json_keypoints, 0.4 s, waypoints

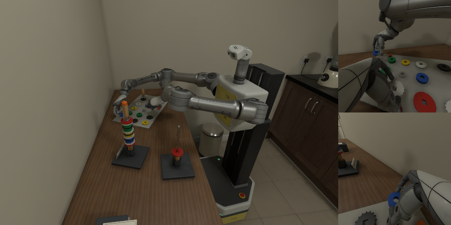R 761 -238 55, -21 46 -87, 91 41 0, 24, tips 15 23 122, 17 77 123, 7 49 67, -11 47 60. L 531 -295 61, 2 -50 -87, -100 -4 0, 29, tips 14 -19 124, 17 -81 124, 7 -49 67, -11 -46 60. Base. Camera 691 834 710, -21 -83 -52, -97 23 2
{"right": {"points": [786.1, -292.4, 159.3, 740.8, -246.9, 55.5, 781.0, -228.8, 55.3], "thumb": [15.2, 22.7, 121.6], "index": [17.2, 77.2, 123.1], "middle": [6.8, 48.9, 67.5], "ring": [-10.6, 46.6, 60.4]}, "left": {"points": [528.3, -235.5, 164.9, 506.2, -296.5, 61.0, 555.2, -294.5, 61.0], "thumb": [14.4, -19.4, 123.7], "index": [16.9, -80.6, 123.8], "middle": [6.9, -48.7, 67.4], "ring": [-10.9, -46.4, 59.9]}, "base": [0.0, 0.0, 0.000]}

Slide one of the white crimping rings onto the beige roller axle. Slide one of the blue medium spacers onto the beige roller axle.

{"right": {"points": [727.5, -187.4, 226.0, 688.1, -140.2, 121.9, 713.7, -127.5, 121.9], "thumb": [16.0, 37.0, 118.4], "index": [19.3, 63.2, 118.9], "middle": [6.8, 48.5, 67.7], "ring": [-10.6, 45.9, 60.8]}, "left": {"points": [512.4, -116.8, 243.6, 503.2, -178.4, 139.7, 536.4, -174.0, 139.5], "thumb": [15.4, -33.4, 120.8], "index": [18.8, -66.4, 119.6], "middle": [7.0, -48.5, 67.7], "ring": [-10.9, -46.1, 60.4]}, "base": [0.1, -0.1, 0.000]}
